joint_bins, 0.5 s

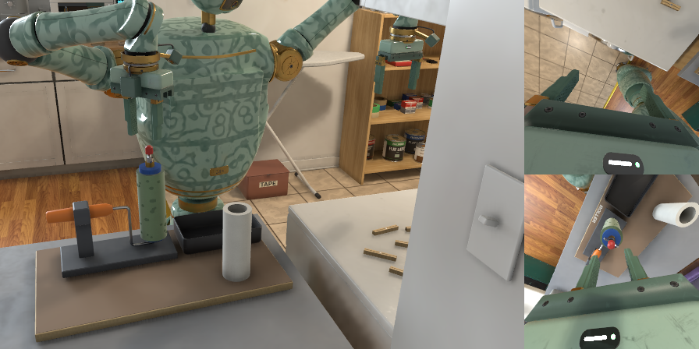R joints 140 56 -109 103 -109 125 -125, 453 -307 296, 0 0 -100, 81 59 0, 45. L joints 3 131 14 106 162 -101 53, 411 390 305, 0 0 -100, 0 -100 0, 110. Torso joints 282. Base. Camera 1393 -608 635, -78 48 -40, 51 86 4

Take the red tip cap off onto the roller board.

113 132 133 144 129 112 149 105 128 128 128 128 128 128 128 255 128 128 128 128
